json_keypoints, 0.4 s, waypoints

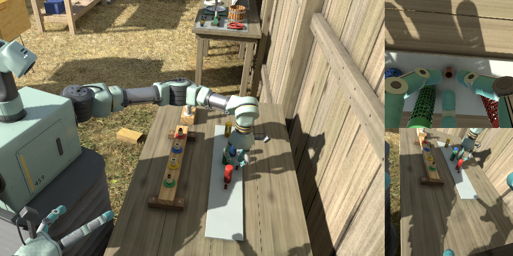R 363 -162 280, 15 92 -35, 97 -20 -12, 142, tips 0 -82 147, 71 41 147, -71 41 147. L 551 449 49, 0 0 -100, 78 -63 0, 22, tips 0 19 147, 16 -9 147, -16 -10 147. Base. Camera 711 -477 877, -29 75 -59, 92 38 4
{"right": {"points": [344.4, -273.4, 322.3, 283.8, -146.0, 289.6, 441.4, -179.0, 270.8], "thumb": [0.0, -81.8, 146.7], "index": [70.7, 40.8, 146.7], "middle": [-70.7, 40.8, 146.7]}, "left": {"points": [551.2, 449.8, 169.2, 567.4, 436.2, 49.3, 534.9, 462.7, 49.2], "thumb": [0.0, 18.9, 146.5], "index": [16.4, -9.5, 146.8], "middle": [-16.4, -9.6, 146.5]}, "base": [0.0, 0.0, 0.000]}

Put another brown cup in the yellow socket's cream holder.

{"right": {"points": [344.4, -273.0, 322.2, 283.7, -145.6, 289.7, 441.3, -178.5, 270.8]}, "left": {"points": [551.1, 449.6, 147.5, 564.3, 439.3, 27.6, 539.2, 459.7, 27.5], "thumb": [0.0, 13.9, 146.5], "index": [11.4, -6.5, 146.8], "middle": [-12.4, -6.6, 146.5]}, "base": [0.1, 0.0, 0.000]}
